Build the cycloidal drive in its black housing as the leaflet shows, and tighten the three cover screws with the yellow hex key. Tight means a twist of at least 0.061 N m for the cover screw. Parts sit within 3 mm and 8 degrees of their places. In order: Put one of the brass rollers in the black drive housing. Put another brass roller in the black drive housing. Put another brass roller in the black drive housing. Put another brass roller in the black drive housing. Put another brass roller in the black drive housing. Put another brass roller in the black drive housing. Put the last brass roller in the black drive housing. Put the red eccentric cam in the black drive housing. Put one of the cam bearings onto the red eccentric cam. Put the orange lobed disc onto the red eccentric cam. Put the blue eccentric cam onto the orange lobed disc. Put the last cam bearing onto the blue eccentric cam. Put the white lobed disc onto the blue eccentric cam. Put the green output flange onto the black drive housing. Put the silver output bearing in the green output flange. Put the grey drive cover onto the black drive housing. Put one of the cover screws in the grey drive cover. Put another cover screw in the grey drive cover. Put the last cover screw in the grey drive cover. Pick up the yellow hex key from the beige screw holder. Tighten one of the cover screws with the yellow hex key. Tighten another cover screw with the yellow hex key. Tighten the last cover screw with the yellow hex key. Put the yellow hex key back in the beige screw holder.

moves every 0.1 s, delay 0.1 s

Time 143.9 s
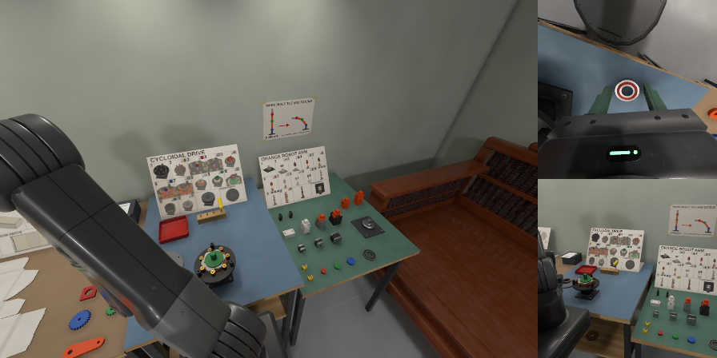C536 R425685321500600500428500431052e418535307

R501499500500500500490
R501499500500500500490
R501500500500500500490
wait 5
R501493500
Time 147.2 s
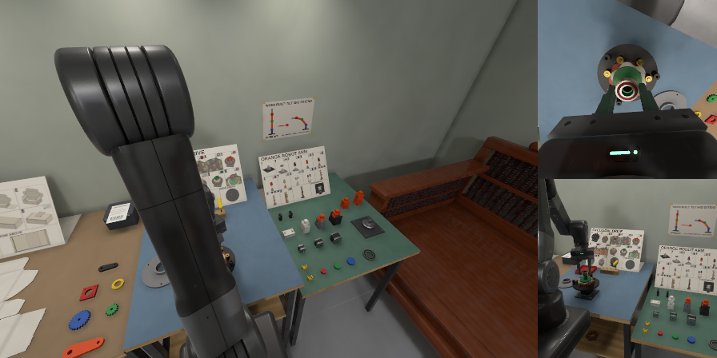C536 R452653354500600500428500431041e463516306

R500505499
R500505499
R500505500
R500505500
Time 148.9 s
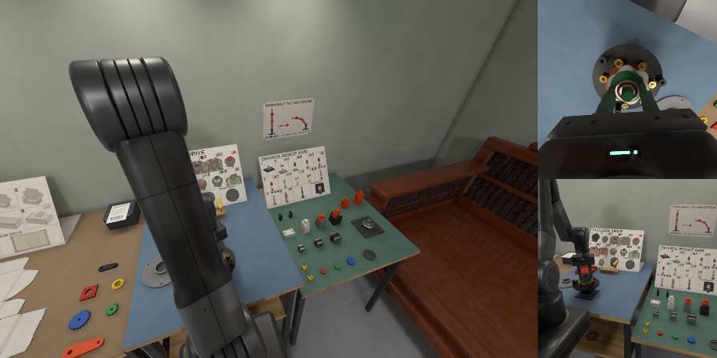C536 R451661354500600500428500431041e458519314

hold
R501500499500500500531
hold
hold
hold
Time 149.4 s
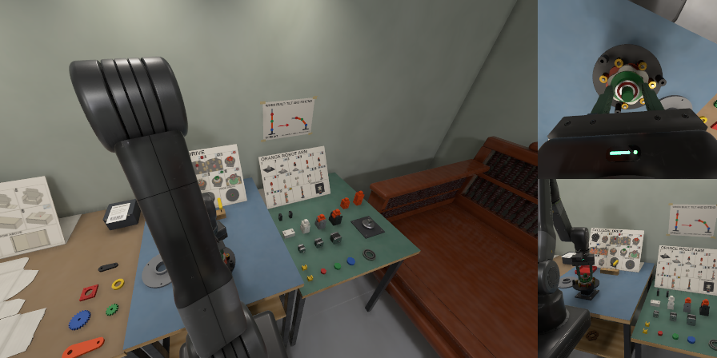C536 R452661354500600500428500431062e458519314

hold
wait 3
R500493500
R498486499
R492477499
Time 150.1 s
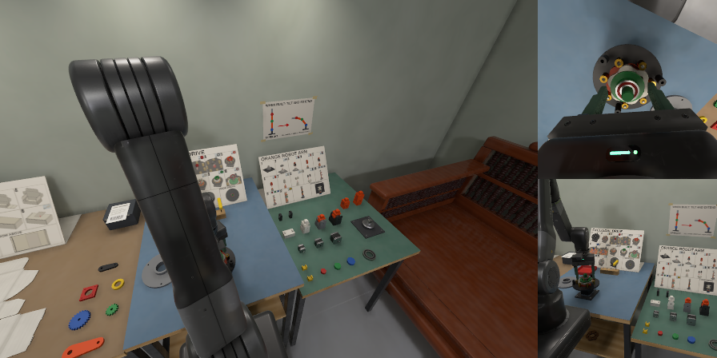C536 R452660354500600500428500431072e459519313

R483474500
R468485502501499500500
R457501503500498500500
R452512504
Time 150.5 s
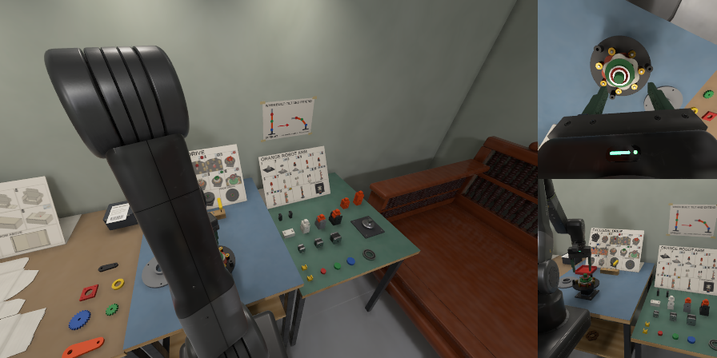C536 R443651355500600501428500430072e460516305

R452518504500499500500
R453521503500499501500
R453521503500498501500
R453521504
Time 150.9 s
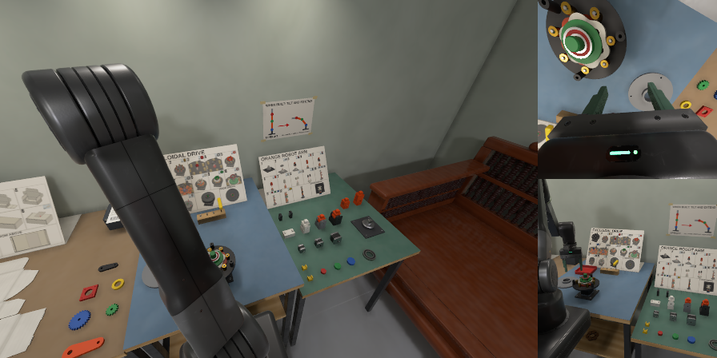C536 R423658357501600500430501429072e446522312

R454521503500499501500
R462524503
R472525502500499501500
R484521501
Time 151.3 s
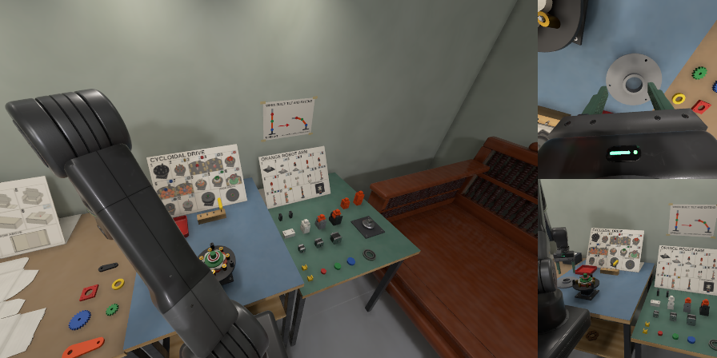C536 R404668358500600500431500428072e431530317

R494515500
R500507500
R501501500
R501499499
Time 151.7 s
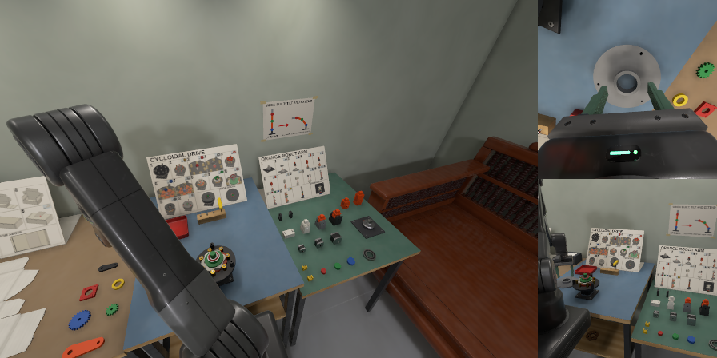C536 R399675359500600500432500427072e425536320

hold
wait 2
R502499500
hold
hold
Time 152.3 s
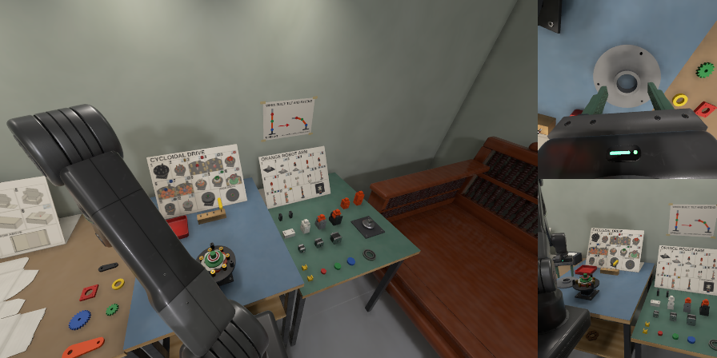C536 R400675359500600500432500427072e425536320

hold
R501505500
R501511500
R501515500
R500514500
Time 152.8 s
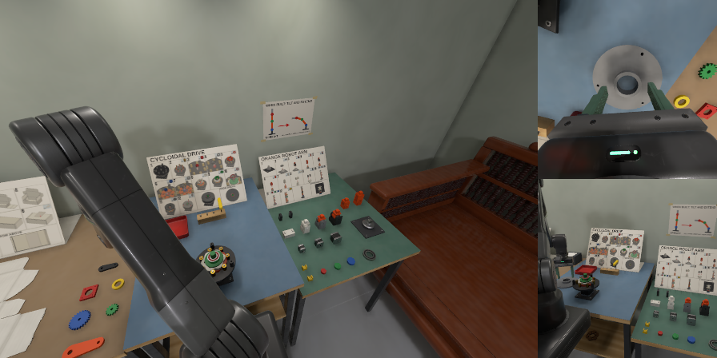C536 R400677359500600500432500427072e423537322

R501511499
R501507499
hold
R501500500
